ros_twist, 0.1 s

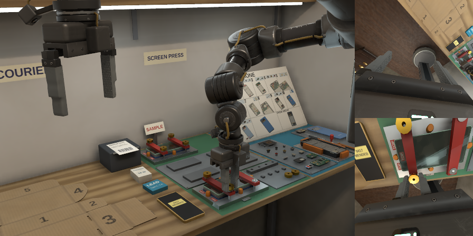R 417 -81 907, 0 0 -100, -44 -90 0, 25. L 516 367 1258, 0 0 -100, 0 -100 0, 110. Base. Camera 133 802 1391, 43 -85 -29, -90 -44 -3

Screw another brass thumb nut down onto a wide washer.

right_twist: {linear: {x: 0.000, y: 0.000, z: 0.000}, angular: {x: -0.01, y: -0.01, z: -2.27}}
right_gripper: {position: 0.019}
left_twist: {linear: {x: 0.000, y: 0.000, z: 0.000}, angular: {x: 0.00, y: 0.00, z: 0.00}}
left_gripper: {position: 0.110}
cmd_vel: {linear: {x: 0.000, y: 0.000}, angular: {z: 0.00}}
